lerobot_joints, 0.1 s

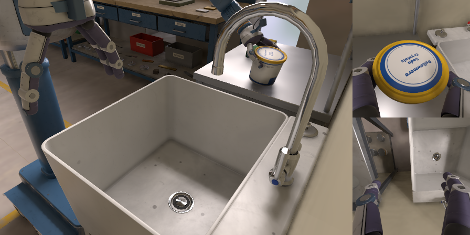R joints 136 0 56 0 -79 -90, 660 -226 1117, 1 0 -100, 0 100 0, 126, tips 0 -75 146, 12 74 147, -12 74 147. L joints 120 42 67 70 -29 -28, 736 495 948, 81 -21 -55, -25 -97 0, 97, tips 0 57 145, 12 -56 146, -12 -58 147. Torso joints 718. Camera 989 -414 1297, -49 66 -57, 80 60 1
{"right_j1.pos": 135.5, "right_j2.pos": 0.0, "right_j3.pos": 55.7, "right_j4.pos": 0.0, "right_j5.pos": -78.6, "right_j6.pos": -90.0, "right_grip.pos": 100, "right_thumb_x.pos": 0.0, "right_thumb_y.pos": -74.9, "right_thumb_z.pos": 145.6, "right_index_x.pos": 11.5, "right_index_y.pos": 73.6, "right_index_z.pos": 146.7, "right_middle_x.pos": -11.5, "right_middle_y.pos": 73.6, "right_middle_z.pos": 146.7, "left_j1.pos": 120.1, "left_j2.pos": 42.5, "left_j3.pos": 67.4, "left_j4.pos": 69.5, "left_j5.pos": -28.7, "left_j6.pos": -27.6, "left_grip.pos": 77, "left_thumb_x.pos": 0.0, "left_thumb_y.pos": 57.1, "left_thumb_z.pos": 145.0, "left_index_x.pos": 11.5, "left_index_y.pos": -56.3, "left_index_z.pos": 145.8, "left_middle_x.pos": -11.5, "left_middle_y.pos": -57.9, "left_middle_z.pos": 146.6, "t1.pos": 718.0}

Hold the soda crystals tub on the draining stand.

{"right_j1.pos": 135.3, "right_j2.pos": -0.1, "right_j3.pos": 55.3, "right_j4.pos": 0.0, "right_j5.pos": -78.8, "right_j6.pos": -89.9, "right_grip.pos": 100, "right_thumb_x.pos": 0.0, "right_thumb_y.pos": -74.9, "right_thumb_z.pos": 145.6, "right_index_x.pos": 11.5, "right_index_y.pos": 73.6, "right_index_z.pos": 146.8, "right_middle_x.pos": -11.5, "right_middle_y.pos": 73.6, "right_middle_z.pos": 146.8, "left_j1.pos": 117.8, "left_j2.pos": 45.2, "left_j3.pos": 68.4, "left_j4.pos": 82.2, "left_j5.pos": -35.5, "left_j6.pos": -40.1, "left_grip.pos": 75, "left_thumb_x.pos": 0.0, "left_thumb_y.pos": 58.7, "left_thumb_z.pos": 145.0, "left_index_x.pos": 11.5, "left_index_y.pos": -57.4, "left_index_z.pos": 146.3, "left_middle_x.pos": -11.5, "left_middle_y.pos": -58.9, "left_middle_z.pos": 147.1, "t1.pos": 717.7}
